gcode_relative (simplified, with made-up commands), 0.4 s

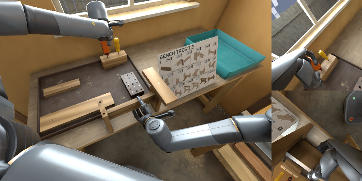R 441 100 944, 74 67 -1, 0 -1 -100, 63, tips 17 5 124, 27 84 125, 6 85 124, -16 85 121. L 691 343 1098, 3 2 -100, -92 -40 -4, 10, tips 17 -27 108, 26 -64 109, 6 -44 75, -13 -40 67. Base. Camera 120 21 1499, 57 17 -80, 29 -96 0

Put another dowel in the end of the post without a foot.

T1 G91 G1 X0.0 Y0.0 Z0.0 A0.0 B0.0 C0.0 S48.4
T2 G91 G1 X-22.8 Y-28.1 Z-24.2 A0.2 B0.1 C-4.7 S9.9
T2 M100 (thumb) -0.5 -3.8 0.6
T2 M100 (index) -0.2 -0.8 1.4
T2 M100 (middle) 0.0 0.0 1.8
